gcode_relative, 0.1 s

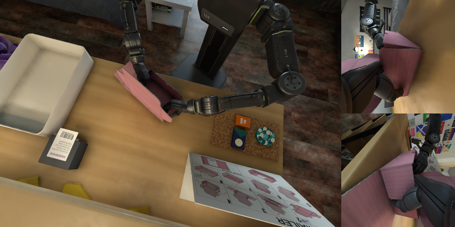R 604 -93 17, 61 4 -79, 0 100 5, 0, tips 11 32 104, 18 42 104, 2 42 104, -10 41 102, -24 41 92. L 629 109 27, 69 -14 -71, 4 99 -15, 8, tips 9 -30 102, 18 -50 104, 4 -51 104, -10 -52 101, -24 -54 92. Base. Camera 815 219 711, -28 -15 -95, -63 77 6

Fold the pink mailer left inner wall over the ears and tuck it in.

T1 G91 G1 X-0.3 Y-0.1 Z0.2
T2 G91 G1 X-0.2 Y0.0 Z-1.3 A0.0 B0.0 C0.0 S0.1
